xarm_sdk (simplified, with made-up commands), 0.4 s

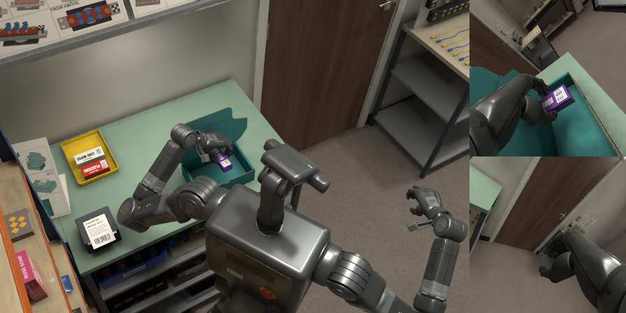R 485 -304 1014, 34 25 -91, 73 54 42, 28, tips 15 26 124, 21 68 125, 4 68 125, -13 69 122, -28 71 109. L 331 358 985, 12 -6 -99, -88 46 -13, 33, tips 15 -22 125, 23 -71 125, 6 -70 125, -10 -43 56, -22 -42 51. Base. Camera -584 -225 2360, 54 31 -78, 52 -86 2
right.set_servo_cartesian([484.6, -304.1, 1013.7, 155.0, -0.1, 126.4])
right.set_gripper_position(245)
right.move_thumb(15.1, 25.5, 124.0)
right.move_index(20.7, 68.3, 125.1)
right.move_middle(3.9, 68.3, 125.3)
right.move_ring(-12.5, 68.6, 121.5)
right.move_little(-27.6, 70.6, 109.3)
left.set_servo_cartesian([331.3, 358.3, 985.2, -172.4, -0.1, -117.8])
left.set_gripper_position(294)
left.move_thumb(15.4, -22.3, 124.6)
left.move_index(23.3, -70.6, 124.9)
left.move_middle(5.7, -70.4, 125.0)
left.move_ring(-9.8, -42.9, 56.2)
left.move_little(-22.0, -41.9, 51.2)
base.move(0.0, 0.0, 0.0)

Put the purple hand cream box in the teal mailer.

right.set_servo_cartesian([485.5, -304.3, 1013.1, 155.0, -0.1, 126.5])
right.move_thumb(15.3, 25.5, 124.1)
right.move_index(20.6, 68.3, 125.1)
right.move_middle(3.9, 68.5, 125.4)
right.move_ring(-12.5, 68.1, 121.5)
right.move_little(-27.6, 71.3, 109.3)
left.set_servo_cartesian([370.9, 336.6, 921.6, -172.0, 0.2, -118.7])
left.set_gripper_position(164)
left.move_thumb(16.0, -39.2, 120.7)
left.move_index(22.7, -63.2, 123.3)
left.move_middle(6.2, -63.1, 122.3)
left.move_ring(-9.9, -42.7, 56.1)
left.move_little(-21.5, -41.5, 51.1)
base.move(-0.1, 0.0, 0.0)
